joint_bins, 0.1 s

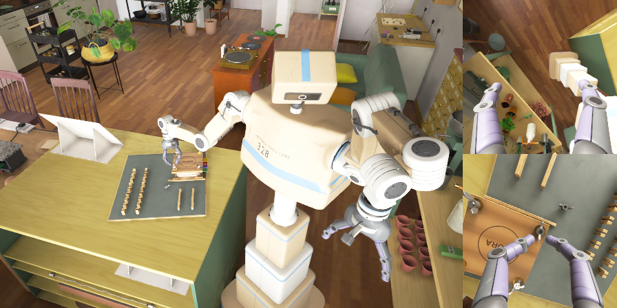R joints 13 27 78 66 6 -106 -64, 154 -655 116, 11 21 -97, 94 -35 3, 18, tips 0 -17 145, 0 17 146. L joints 157 2 127 76 84 73 -57, 339 424 615, 0 0 -100, 0 -100 0, 126, tips 0 75 146, 0 -74 147. Torso joints 746. Base. Camera 816 540 1241, -53 -57 -63, -73 68 -1

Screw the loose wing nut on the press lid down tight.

126 124 123 136 113 127 111 36 128 128 128 128 128 128 128 128 128 128 128 128 128 255 128 128 128 128 128 128 128 128 128 128
